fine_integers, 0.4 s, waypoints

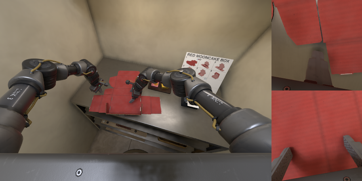R 583 37 868, 1 41 -91, 100 -3 0, 96. L 621 289 882, 10 0 -100, -90 43 -9, 0. Base. Head 0 54. Camera 119 0 1592, 58 0 -81, 0 -100 0
58262,3747,86758,-20209,-19588,-4321,9621,62072,28908,88187,-16378,25818,-829,0,0,0,0,-7,9505

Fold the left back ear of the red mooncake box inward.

57798,3566,85254,-20193,-19548,-3923,9648,62757,29072,87831,-16305,25800,-855,0,3,0,-1,18,9487
